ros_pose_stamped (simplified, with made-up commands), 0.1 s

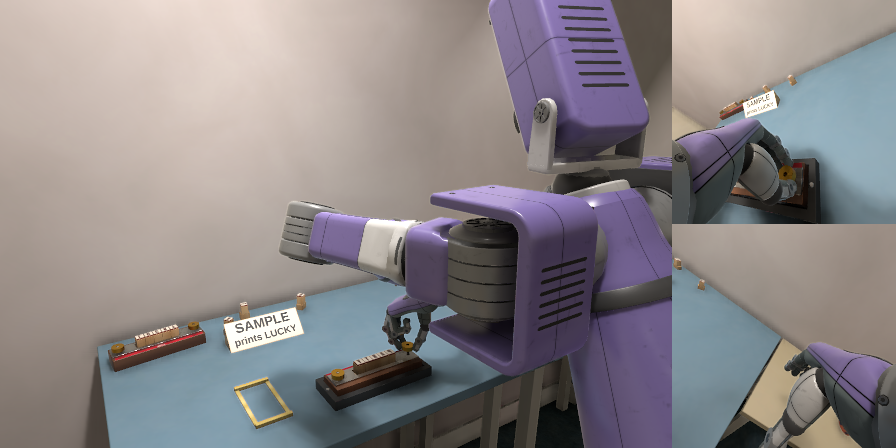R 450 -351 184, 0 0 -100, 100 0 0, 96, tips 15 -12 123, 21 106 124, 4 106 125, -13 107 122. L 405 35 61, 0 0 -100, -86 -52 0, 17, tips 15 -30 124, 24 -61 125, 6 -63 125, -10 -43 56. Base. Camera -280 579 561, 84 -47 -27, -49 -87 -1
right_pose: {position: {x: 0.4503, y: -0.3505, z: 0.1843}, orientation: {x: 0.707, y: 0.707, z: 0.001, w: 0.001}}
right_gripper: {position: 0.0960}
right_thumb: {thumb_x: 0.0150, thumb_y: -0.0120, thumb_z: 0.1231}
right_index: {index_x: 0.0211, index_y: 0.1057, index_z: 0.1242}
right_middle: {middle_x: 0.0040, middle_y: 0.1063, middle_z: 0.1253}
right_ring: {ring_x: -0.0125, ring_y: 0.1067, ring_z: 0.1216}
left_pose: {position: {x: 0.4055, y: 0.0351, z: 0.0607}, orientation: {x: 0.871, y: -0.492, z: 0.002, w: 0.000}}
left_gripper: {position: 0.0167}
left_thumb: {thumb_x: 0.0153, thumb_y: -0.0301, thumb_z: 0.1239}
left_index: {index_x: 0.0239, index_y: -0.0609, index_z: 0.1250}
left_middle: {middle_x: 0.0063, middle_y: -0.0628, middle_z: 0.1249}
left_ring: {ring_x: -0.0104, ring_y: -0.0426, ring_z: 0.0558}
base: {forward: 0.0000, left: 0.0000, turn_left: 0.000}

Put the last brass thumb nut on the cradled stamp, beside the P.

right_pose: {position: {x: 0.4503, y: -0.3506, z: 0.1845}, orientation: {x: 0.707, y: 0.707, z: 0.000, w: 0.000}}
left_pose: {position: {x: 0.4040, y: 0.0359, z: 0.0603}, orientation: {x: 0.871, y: -0.492, z: 0.002, w: 0.000}}
left_gripper: {position: 0.0022}
left_thumb: {thumb_x: 0.0170, thumb_y: -0.0494, thumb_z: 0.1175}
left_index: {index_x: 0.0227, index_y: -0.0522, index_z: 0.1220}
left_middle: {middle_x: 0.0059, middle_y: -0.0530, middle_z: 0.1211}
left_ring: {ring_x: -0.0106, ring_y: -0.0419, ring_z: 0.0566}
